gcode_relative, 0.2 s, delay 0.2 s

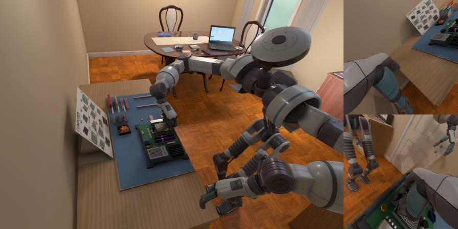R 547 -206 86, 0 0 -100, -32 95 0, 3, tips 18 40 133, 27 73 136, 9 55 79. L 557 415 236, -1 1 -100, -94 34 1, 119, tips 22 14 152, 30 -130 154, 6 -130 154. Base. Camera 918 674 949, -31 -72 -63, -94 33 9

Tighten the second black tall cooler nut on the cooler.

T1 G91 G1 X0.0 Y0.0 Z0.0 A0.0 B0.0 C0.0 S11.2
T1 M100 (thumb) 2.2 -1.4 0.0
T1 M100 (index) -1.2 5.3 0.1
T1 M100 (middle) 0.0 -1.1 6.0
